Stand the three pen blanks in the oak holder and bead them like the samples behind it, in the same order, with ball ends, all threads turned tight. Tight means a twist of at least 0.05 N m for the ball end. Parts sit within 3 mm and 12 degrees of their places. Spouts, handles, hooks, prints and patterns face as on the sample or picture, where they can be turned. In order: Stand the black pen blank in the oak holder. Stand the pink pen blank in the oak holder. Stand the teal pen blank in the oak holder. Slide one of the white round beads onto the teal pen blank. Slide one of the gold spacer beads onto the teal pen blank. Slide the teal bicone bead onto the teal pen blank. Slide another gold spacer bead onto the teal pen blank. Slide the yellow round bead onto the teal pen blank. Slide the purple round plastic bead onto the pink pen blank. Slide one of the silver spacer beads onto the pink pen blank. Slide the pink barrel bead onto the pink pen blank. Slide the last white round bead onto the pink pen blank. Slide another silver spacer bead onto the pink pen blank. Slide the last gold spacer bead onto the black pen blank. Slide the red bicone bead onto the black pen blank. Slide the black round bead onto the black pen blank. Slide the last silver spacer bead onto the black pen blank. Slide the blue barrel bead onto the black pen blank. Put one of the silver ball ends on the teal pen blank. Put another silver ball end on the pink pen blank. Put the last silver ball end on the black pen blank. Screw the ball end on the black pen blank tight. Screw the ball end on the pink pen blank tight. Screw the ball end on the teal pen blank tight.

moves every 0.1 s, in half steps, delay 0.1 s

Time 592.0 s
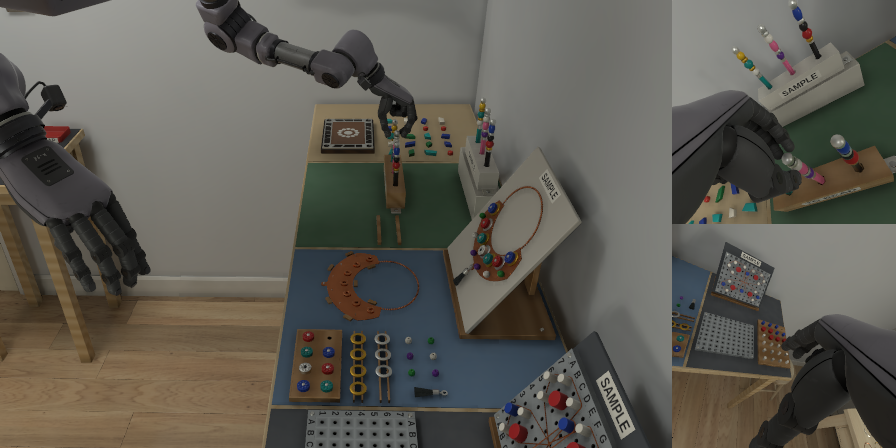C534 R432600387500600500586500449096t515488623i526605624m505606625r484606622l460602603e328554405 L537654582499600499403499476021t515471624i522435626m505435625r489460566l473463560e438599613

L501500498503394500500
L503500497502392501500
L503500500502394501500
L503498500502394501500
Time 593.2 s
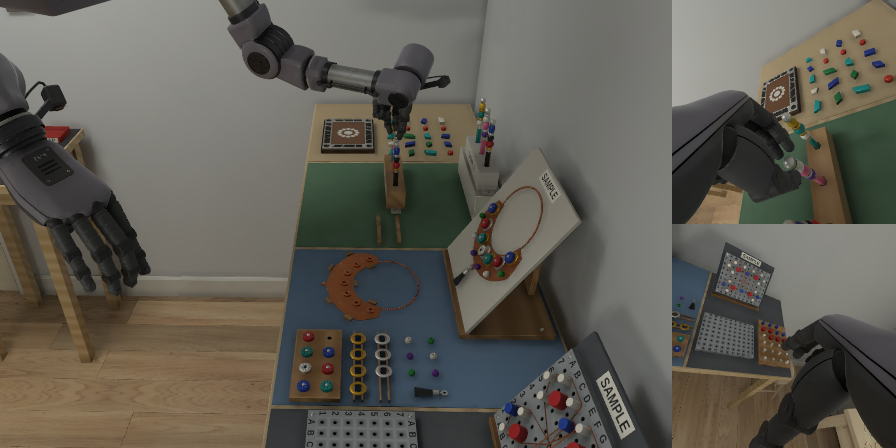C534 R432600387500600500586500449096t515488623i526605624m505606625r484606622l460602603e328554405 L538653582500600500530500405021t515471624i522435626m505435625r489460566l473463560e465602574

L504502495t500495500i499507499m500505500
hold
Lt500495500i500504500m500505500
Lt500496500i500504500m500505500
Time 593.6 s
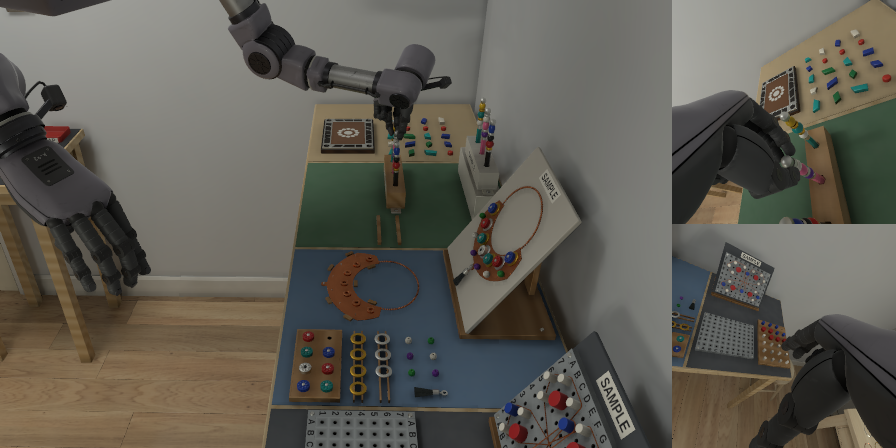C534 R432600387500600500586500449096t515488623i526605624m505606625r484606622l460602603e328554405 L538654581500600500530500404012t515467624i522441625m505440625r489460566l473463560e466602573

Lt500496500i500504500m500505500
Lt500500499i500499500m500505500
L500500500500506500500t501494498i500502499m500502499
L500500500500530500500t501488496i500504498m500503497r500500497l500500498
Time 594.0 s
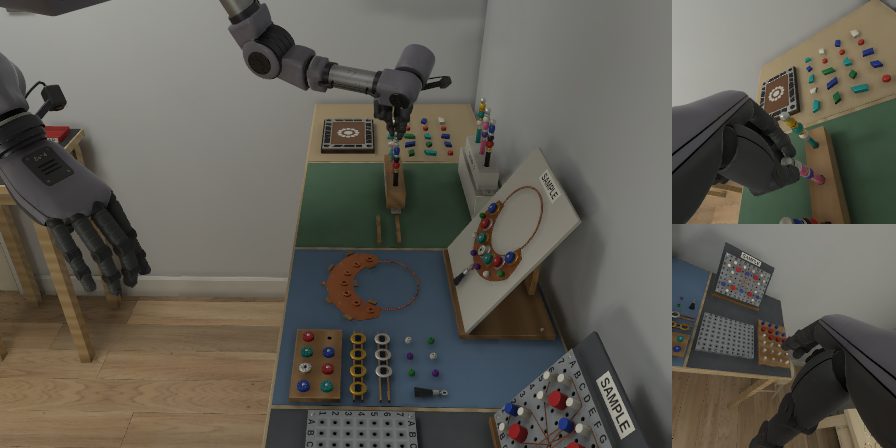C534 R432600387500600500586500449096t515488623i526605624m505606625r484606622l460602603e328554405 L538654581500600500530500404008t515466625i521443626m505443626r489460566l473463560e466602573

L499500502500560500500
L496500502500586500500t500490497r500500497l500500497
L496500502500600500500i500506498m500505498r500500497
L497500500500604500500t501490497l500500498
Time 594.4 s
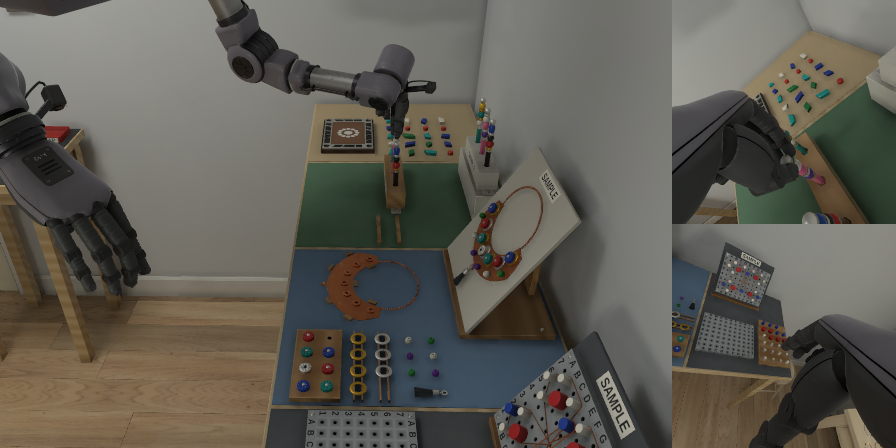C534 R432600387500600500586500449096t515488623i526605624m505606625r484606622l460602603e328554405 L538654581499600500480500402006t515464624i521442625m505443625r489460563l473463557e456606578

L497500500498606499500t501488496i499507497m500506497r500500497l500500498
L497500500498606499500i499507498m500506497r500500497l500500498
L497500503498606499500l500500498
L499500502498604499500r500499497l500499498
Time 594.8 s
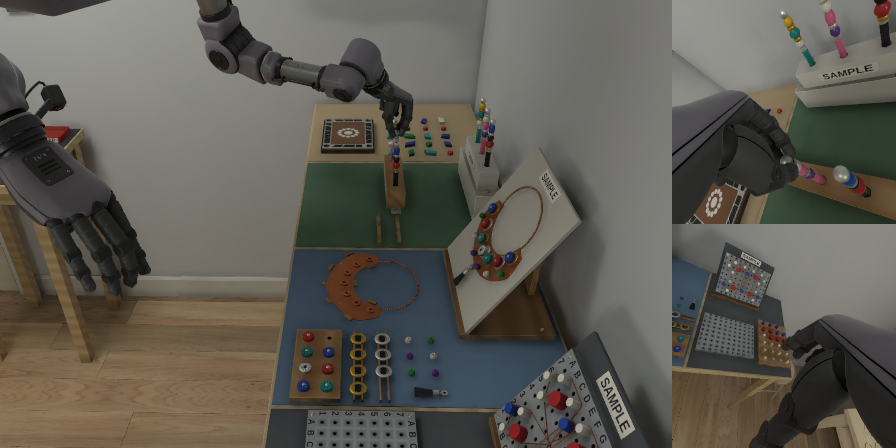C534 R432600387500600501586500449096t515488623i526605624m505606625r484606622l460602603e328554405 L537654581499600501416500446005t515463624i521443625m505443625r489460559l473463555e441606596

L499500502497604500500l500499498
L499500502497606500500
L500498503497604500500r500499499l500499498
L500498503497598500500
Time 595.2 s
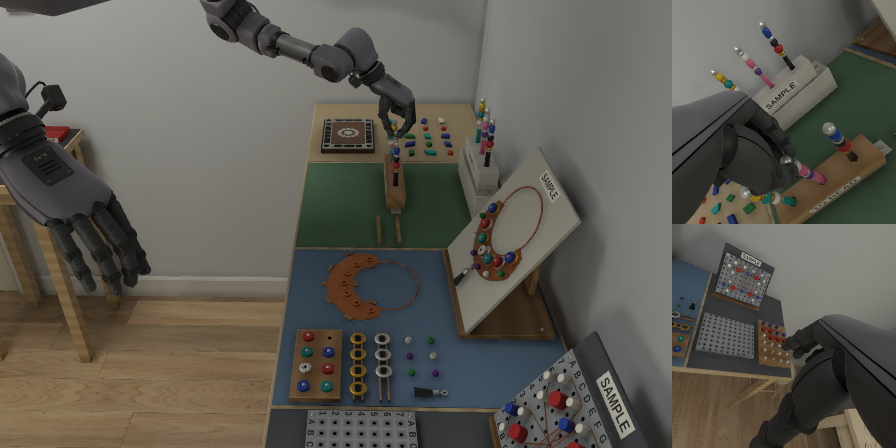C534 R432600387500600501586500449096t515488623i526605624m505606625r484606622l460602603e328554405 L537654582500600501401500513005t515464624i521443625m505443625r488459557l473462552e439595619

L500500503497592500500
L502500504499590502500
L502500504499588502500
L502498501497592503500
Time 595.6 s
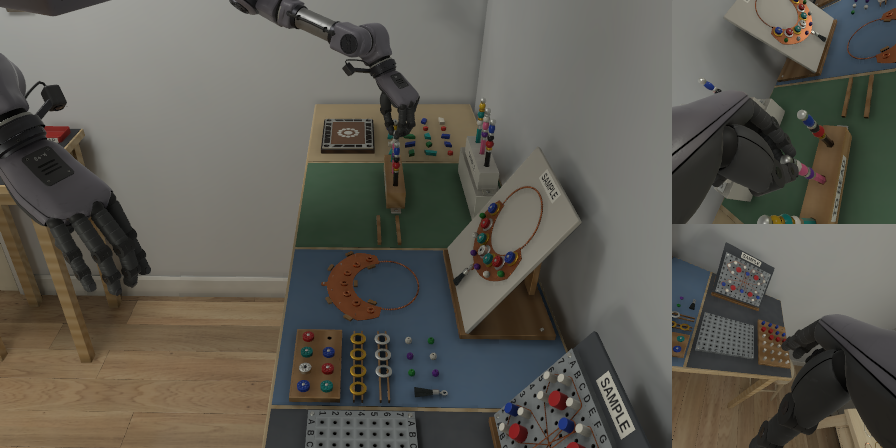C534 R432600387500600500586500449096t515488623i526605624m505606625r484606622l460602603e328554405 L537654582500600501440499580005t515463624i521443625m505443624r488458556l472461551e450582631

L502498501497594503500
L503498500499600502500
L503498500499604502500
L501498498500606503500
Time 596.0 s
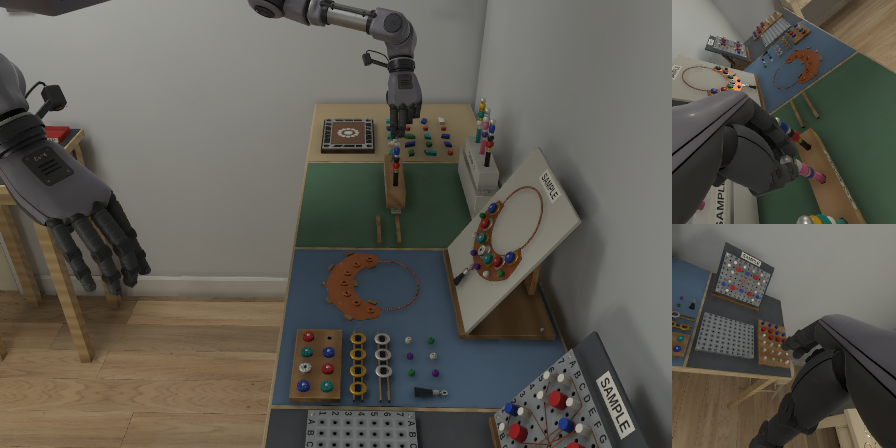C534 R432600387500600500586500449096t515488623i526605624m505606625r484606622l460602603e328554405 L537654583501600501509499600005t515463624i521443625m505443625r488458556l472461551e464583623

L501498498500606503500
L501498498502596504500
L500496497502580504500
L500496497502550504500
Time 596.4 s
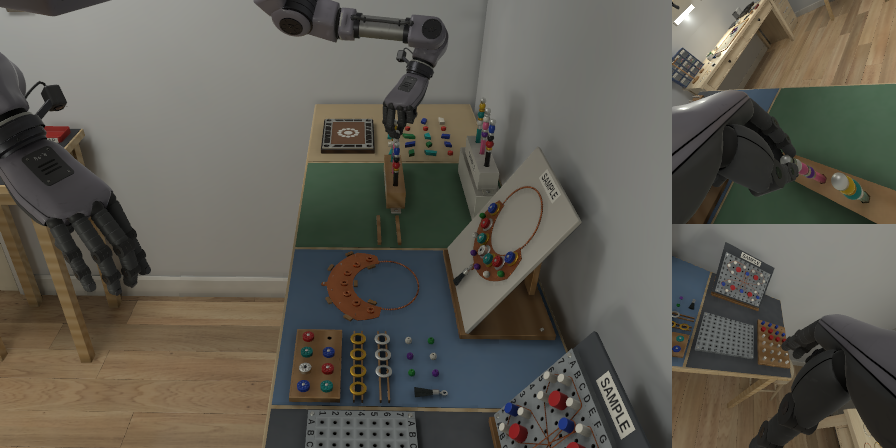C534 R432600387500600500586500449096t515488623i526605624m505606625r484606622l460602603e328554405 L538654582501600499574500567005t515463624i521443625m505443625r488458556l472461551e479587600

hold
L500498500502504501500
hold
Lt500492498i500506498m500503499r500499499l500499500
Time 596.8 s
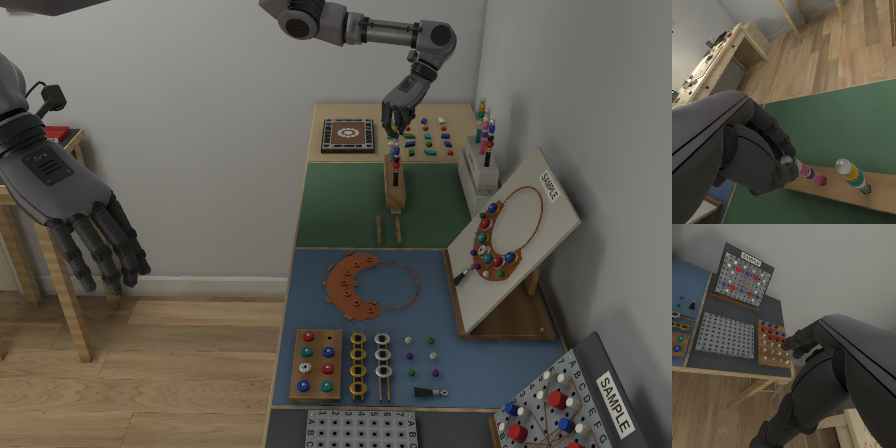C534 R432600387500600500586500449096t515488623i526605624m505606625r484606622l460602603e328554405 L538654582500600500583500555005t515463624i521443625m505443625r488458556l472461551e483586592

Lt500493498i500505498
Lt500497499i500502499m500501499r500499500
L500500500500498500500t500499500i500499500m500500499r500501501l500501500
L500500500500496500500t500500499
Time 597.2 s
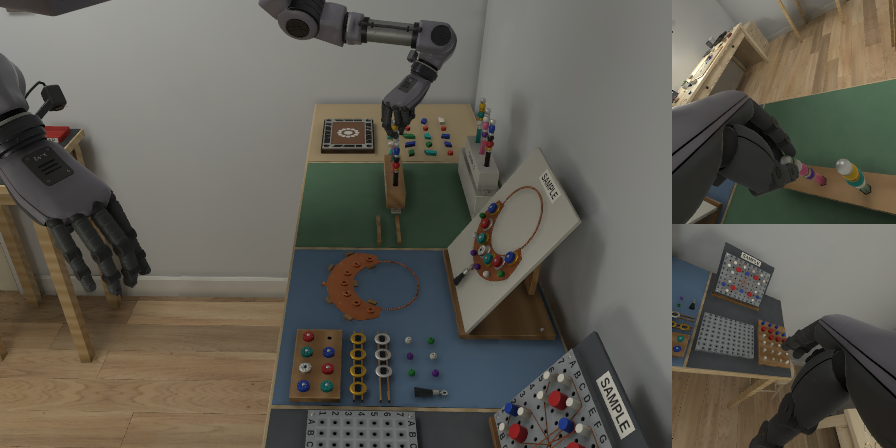C534 R432600387500600500586500449096t515488623i526605624m505606625r484606622l460602603e328554405 L538654582500600500583500556007t515464624i521442625m505443625r488457556l472460551e483586592

Lt500501500i500499500m500499500
L500500500500498500500i500499500
L500500500500496500500t500502500i500498500m500498500
L499500502500476500500t500505500i501494500m500494500r500501502l500500502
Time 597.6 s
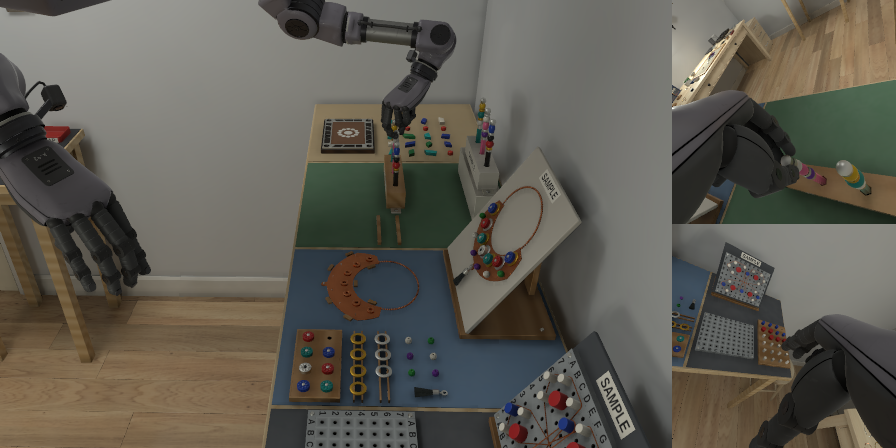C534 R432600387500600500586500449096t515488623i526605624m505606625r484606622l460602603e328554405 L538654582500600500582500557010t515466624i522441625m505441625r488458556l472461551e483586593

L499500502500450500500t500505500m500494500r500501505l500501505
L499500502500424500500r500501505
L497500500500404500500i500499500r500501506l500501505
L497500500498396499500r500501505l500501504
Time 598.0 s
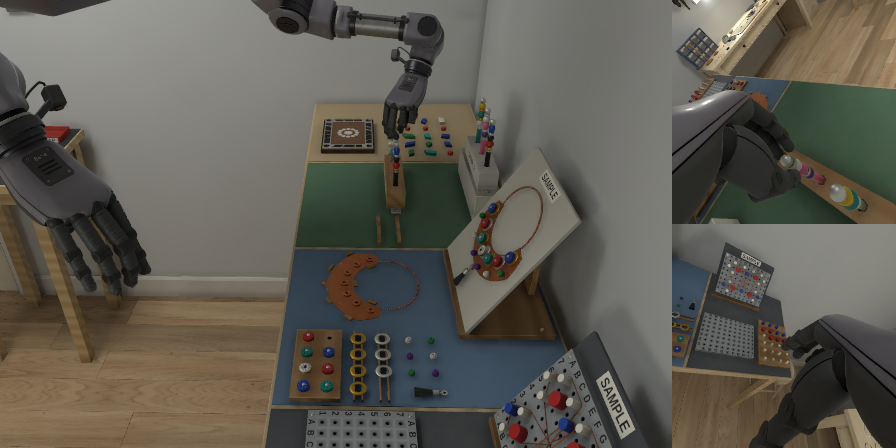C534 R432600387500600501586500449096t515488623i526605624m505606625r484606622l460602603e328554405 L538654582500600501550499586020t515471624i522435625m505435625r489460561l473462556e477586603

L498500499498392499500r500500504
L498500499498396499500
L497500497498398499500
L498500496497404497500
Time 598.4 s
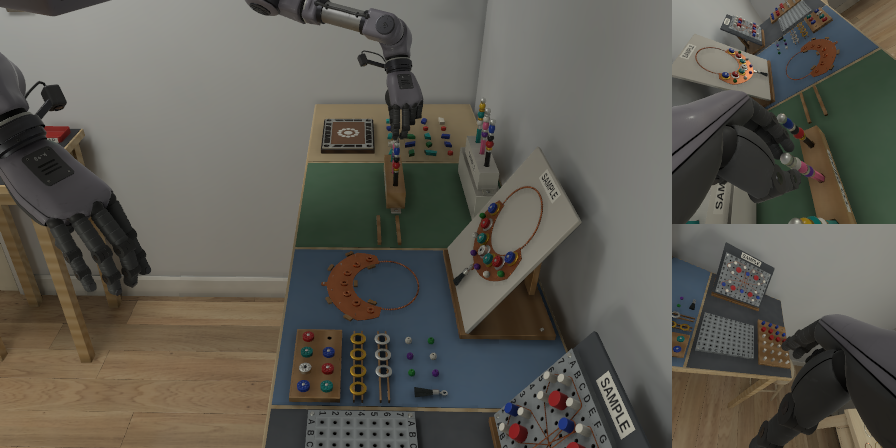C534 R432600387500600501586500449096t515488623i526605624m505606625r484606622l460602603e328554405 L537654583499600502474498597021t515471624i522435625m505435625r489460566l473463559e462582625

L498498496497408497500
L498498496497412497500
L501498496500410497500
L501500496501404498500
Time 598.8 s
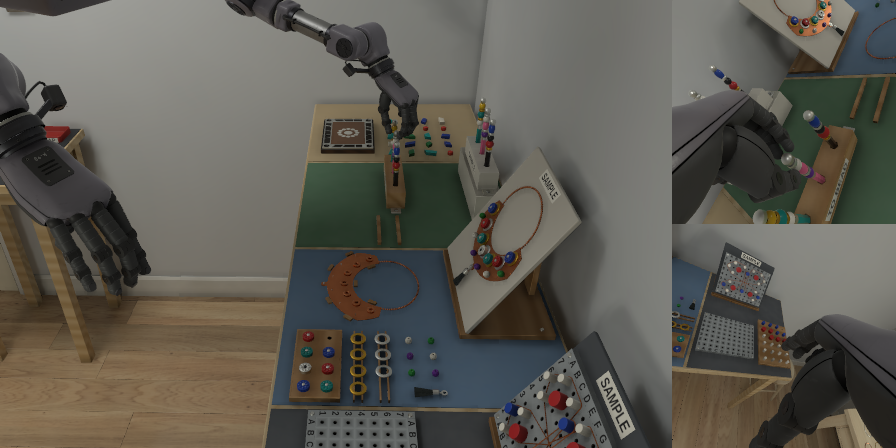C534 R432600387500600500586500449096t515488623i526605624m505606625r484606622l460602603e328554405 L537654582499600500419499558021t515471624i522435625m505435625r489460566l473463559e448583630

L501500496501398498500
L501500496503396497500
L503500497503394497500
L501500498501394498500
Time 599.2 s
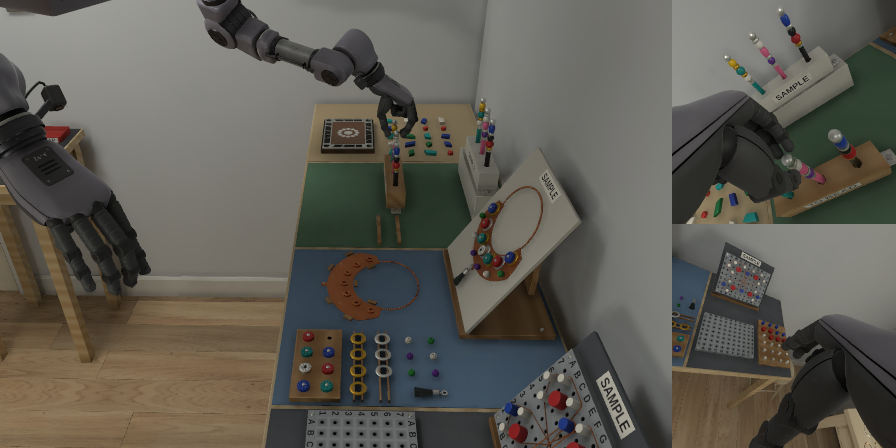C534 R432600387500600500586500449096t515488623i526605624m505606625r484606622l460602603e328554405 L537654582499600500401499487021t515471624i522435625m505435625r489460566l473463559e439598615

L503500500501392498500
L503500497503394500500
L503498497502392501500
L501498498502392501500
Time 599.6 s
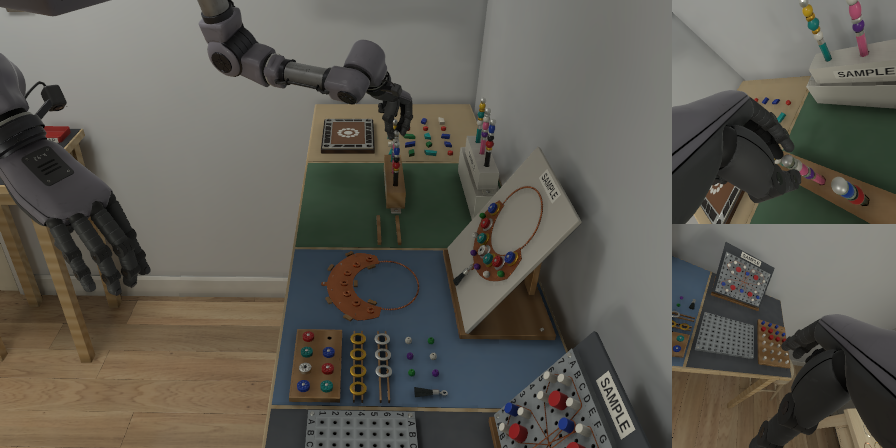C534 R432600387500600500586500449096t515488623i526605624m505606625r484606622l460602603e328554405 L537654582500600499440499420021t515471624i522435625m505435625r489460566l473463559e443607592

L502498501503394503500
L501498498503402503500
L503498500502414501500
L500498500502442501500
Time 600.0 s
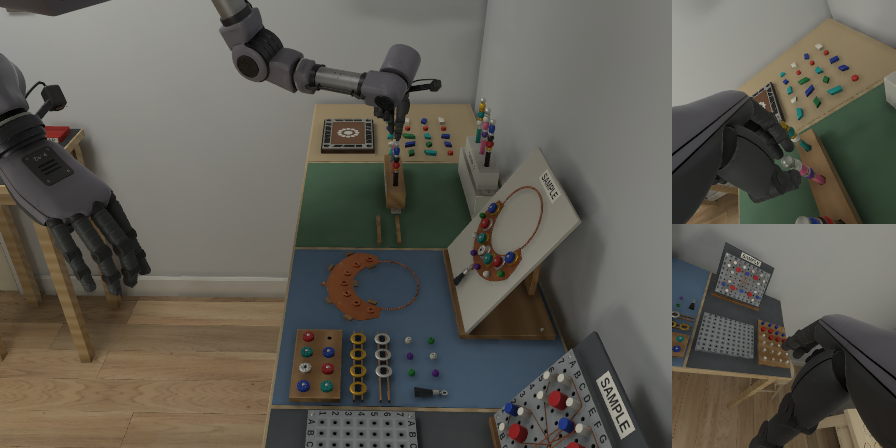C534 R432600387500600500586500449096t515488623i526605624m505606625r484606622l460602603e328554405 L538654582500600499504499400021t515471624i522435625m505435625r489460566l473463559e459605577

L500498500502474501500
L500500500502494501500
hold
Lm500499500
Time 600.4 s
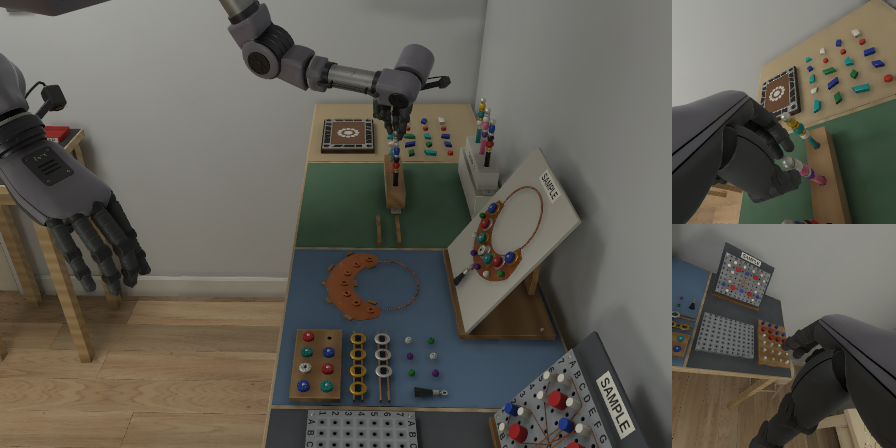C534 R432600387500600500586500449096t515488623i526605624m505606625r484606622l460602603e328554405 L538654582500600500530500405021t515471624i522435625m505435625r489460566l473463559e465602574

Lt500497500i500503500m500503500
Lt500496500i500505500m500504500
Lt500496500
Lt500496500i500505500m500504500
Lt500497500i500505500m500504500
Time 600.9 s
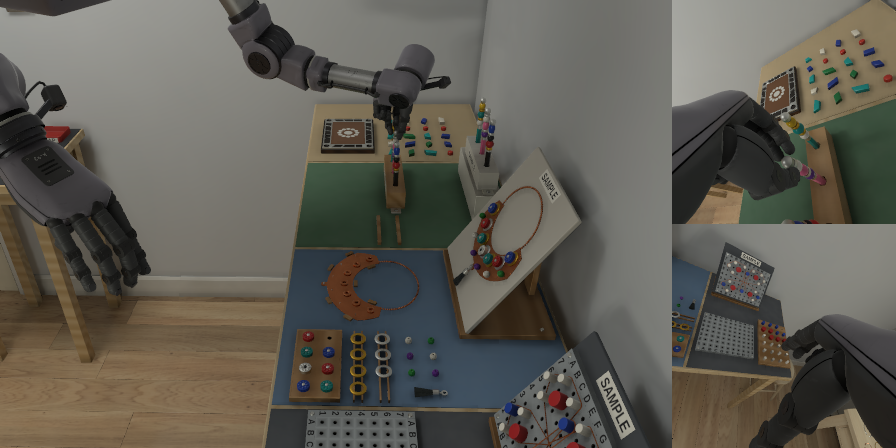C534 R432600387500600500586500449096t515488623i526605624m505606625r484606622l460602603e328554405 L538654582500600500530500404015t515468624i522438625m505438625r489460566l473463559e466602574

Lt500497500i500505500m500504500
Lt500501500i500501500m500504500
Lm500504500
Lt501496499i500503499m500500499
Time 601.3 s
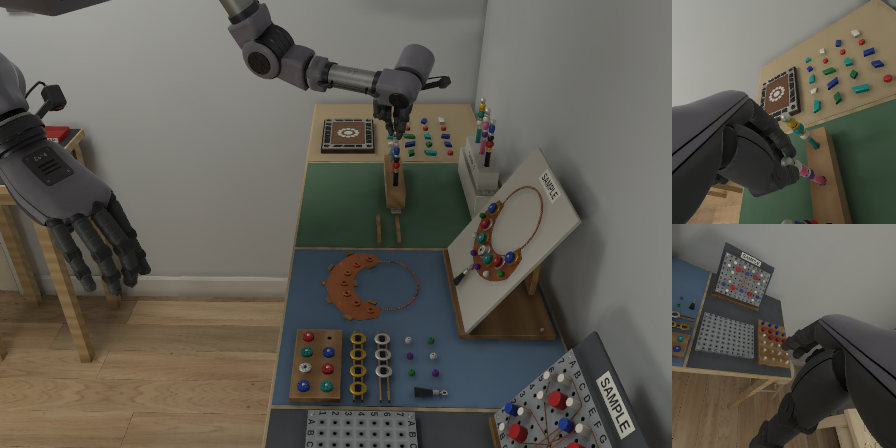C534 R432600387500600500586500449096t515488623i526605624m505606625r484606622l460602603e328554405 L538654582500600500529500404009t515466625i521443626m505442625r489460566l473463559e466602574

Lt501489497i499506498m500501499r500500498l500499499
Lr500500497l500500497
Lm500503498
L500500500500520500500t501491497i499506498m500504498r500500497l500500498
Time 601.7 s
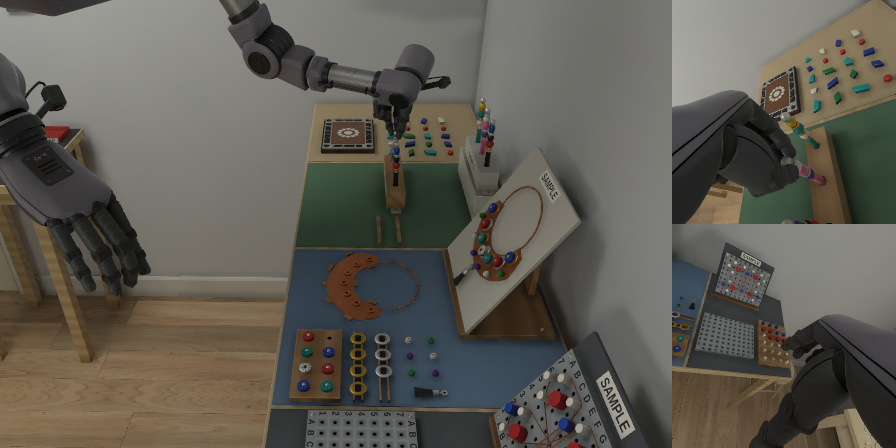C534 R432600387500600500586500449096t515488623i526605624m505606625r484606622l460602603e328554405 L538654582500600500529500404007t515465624i521443625m505442625r489460564l473462558e466602574

L498500499500550500500r500500497l500500498
L496500499500576500500t501490497i499507498l500500498
L498500499498592499500r500500497l500500498
L498502499498602499500t501489496i499508497m500505498l500499498
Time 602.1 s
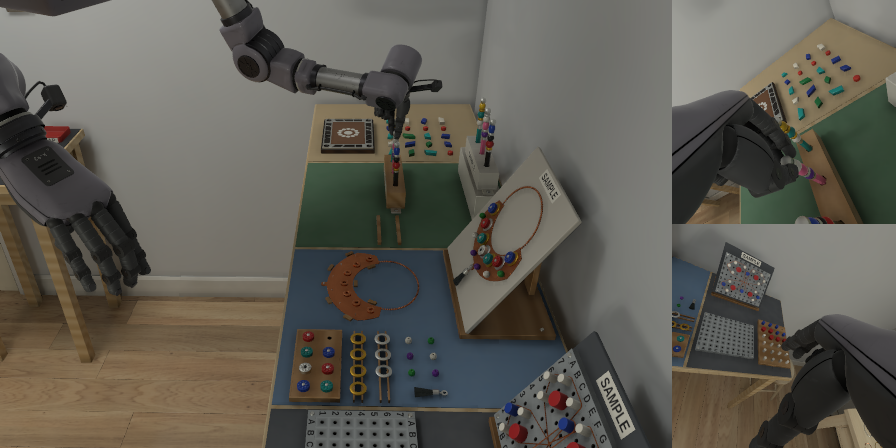C534 R432600387500600500586500449096t515488623i526605624m505606625r484606622l460602603e328554405 L538654582499600500496500400006t515464624i521443626m505443624r489460561l473463555e458605578

L497500500500606500500t501487496r500499497l500499498
L499500502500606500500i499508497l500499498
L499500502498606499500r500499498
L499500502498608499500m500505498r500499499l500499499
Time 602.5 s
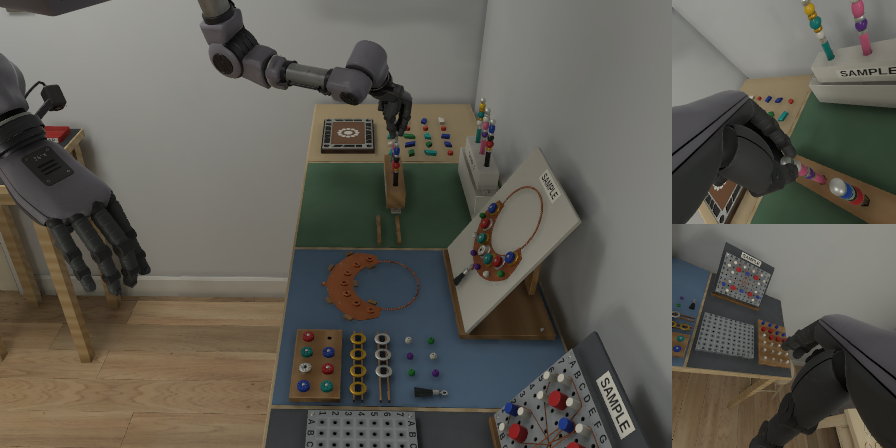C534 R432600387500600500586500449096t515488623i526605624m505606625r484606622l460602603e328554405 L537654581499600501427500431006t515464624i521444625m505443624r488459557l473462552e443607593

L497500500498606499500
L499500502497606500500
L499500502497604500500
L500498503497602500500
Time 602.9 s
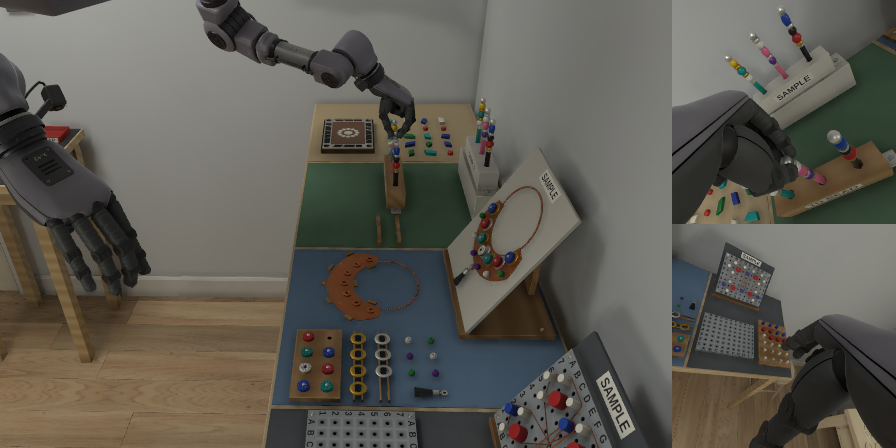C534 R432600387500600501586500449096t515488623i526605624m505606625r484606622l460602603e328554405 L537654581500600501400500494005t515464624i521444625m505443625r488458556l472461551e439597617

L500500503497596500500
L502500504497590500500
L500500503497588503500
L500500503500590503500
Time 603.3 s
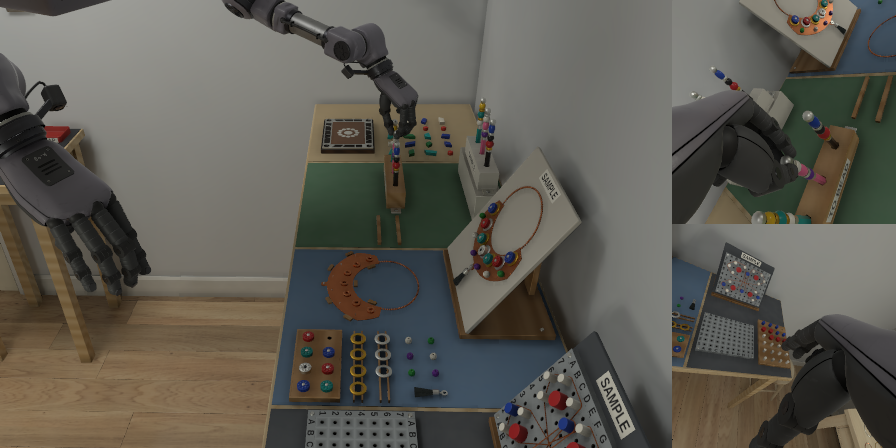C534 R432600387500600500586500449096t515488623i526605624m505606625r484606622l460602603e328554405 L537654582501600501429500570005t515464624i521444625m505443625r488458556l472461551e449583630

L503498503499594502500
L502498501497600503500
L500498500497602503500
L501498498499604502500
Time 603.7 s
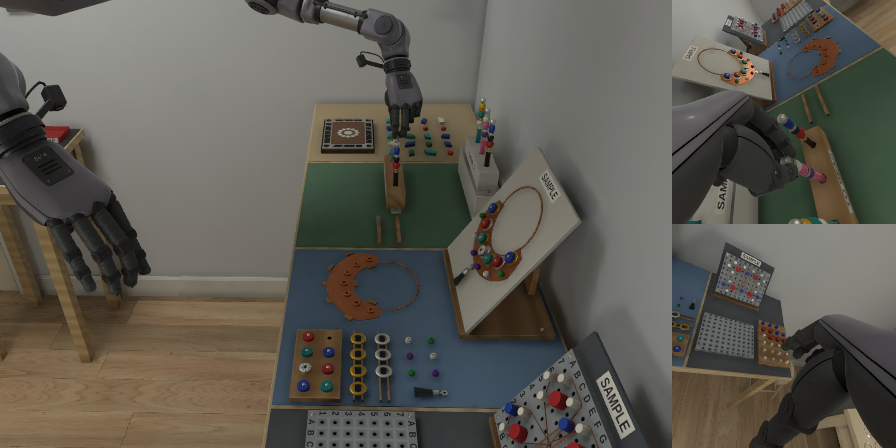C534 R432600387500600500586500449096t515488623i526605624m505606625r484606622l460602603e328554405 L537654583501600501482499598005t515464624i521444625m505443625r488458556l472461551e463582624

L503498500500604503500
L501500498500600503500
L500498497500590503500
L500498497502564504500
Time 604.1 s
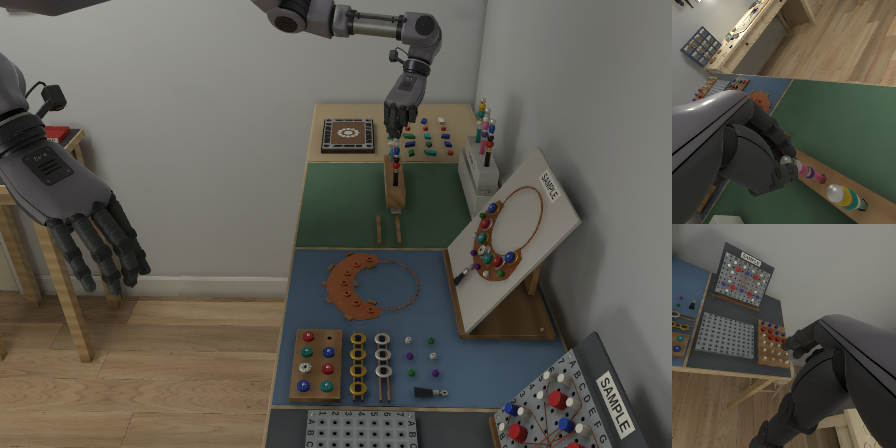C534 R432600387500600500586500449096t515488623i526605624m505606625r484606622l460602603e328554405 L538654583501600499556500583005t515464624i521444625m505443625r488458556l472461551e478586602

L500498497503532503500
hold
hold
L500498500
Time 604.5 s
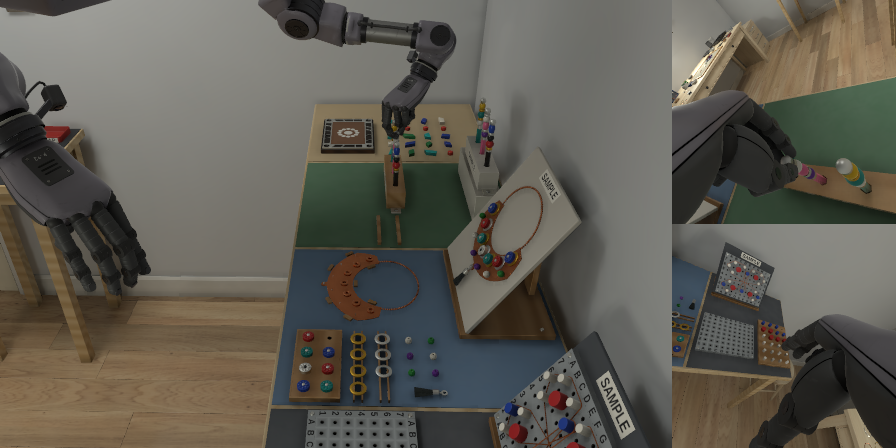C534 R432600387500600500586500449096t515488623i526605624m505606625r484606622l460602603e328554405 L538654582500600499583500555005t515464624i521444625m505443625r488458556l472461551e483586592

Lt501493498i500505498m500503499
L500500500500498500500t500499500i500501500m500501500
L502500501t500501500i500499500m500499500
L502500501500496500500
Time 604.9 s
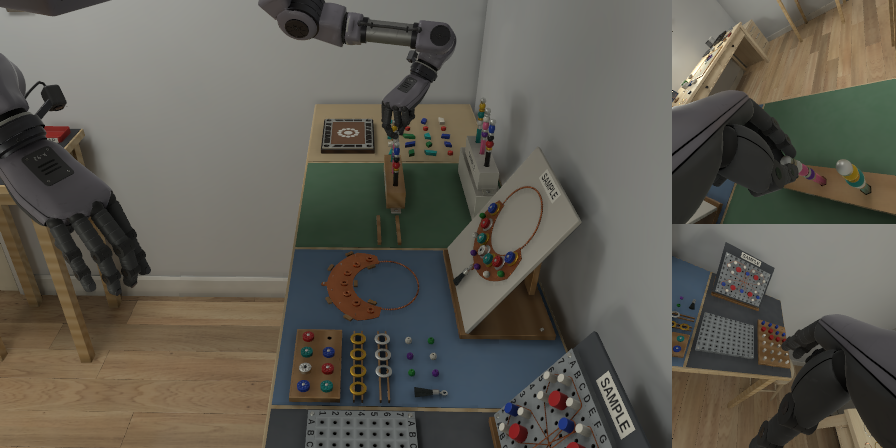C534 R432600387500600500586500449096t515488623i526605624m505606625r484606622l460602603e328554405 L537654582500600500583500556007t515465624i521443626m505443625r488458556l472461551e483586592

L500500500t500501500i500499500m500499500
L500500500500498500500i500499500m500499500
L500500500500486500500t500504500i500495500m500495500
L499500502500462500500t500506500i501492499m500493500r500501504l500501503
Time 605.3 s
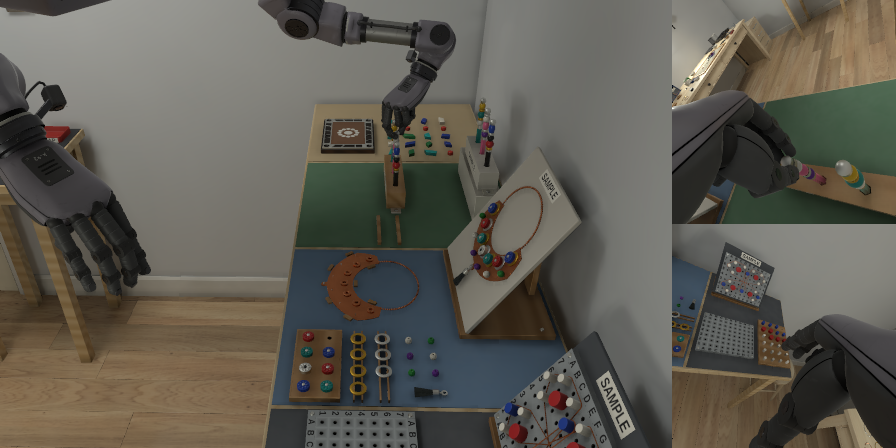C534 R432600387500600500586500449096t515488623i526605624m505606625r484606622l460602603e328554405 L538654582500600500582500558010t515466624i521441626m505441625r488458556l472461551e483586593

L499500502500438500500t500505500i501494500m500495500r500501505l500501505
L499500502500416500500t500502500i500497500r500501505
L497500500500402500500r500501505l500501505
L496500499498400499500r500501505
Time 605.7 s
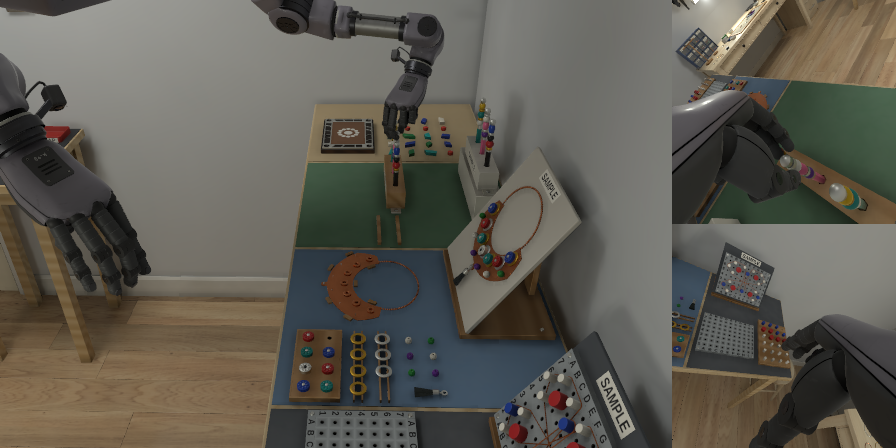C534 R432600387500600500586500449096t515488623i526605624m505606625r484606622l460602603e328554405 L538654582500600501558499582021t514471624i522435625m505435625r488459560l473462555e476586606

L497500497497398497500
L498500499498398499500l500500501
L498500499498402499500
L500500497497410497500
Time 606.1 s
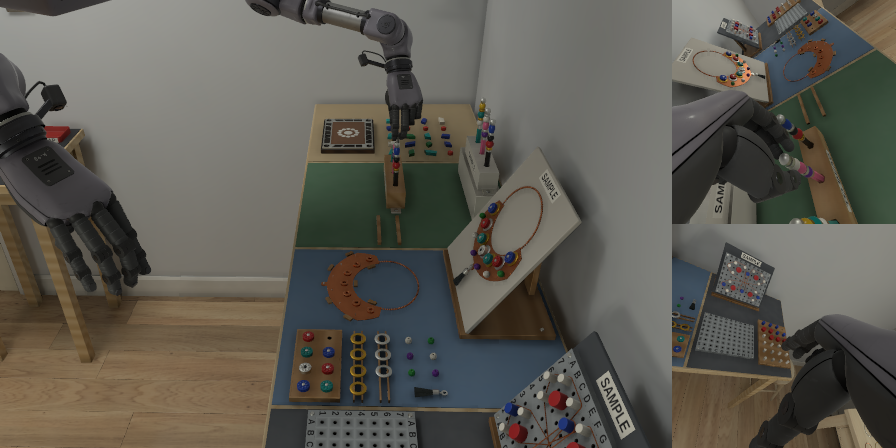C534 R432600387500600501586500449096t515488623i526605624m505606625r484606622l460602603e328554405 L537654583499600502486498599021t515471624i522434626m505435625r489460566l473463559e460581627

L498500496497412497500
L500500494498414496500
L500500494500412497500
L500500497501406498500
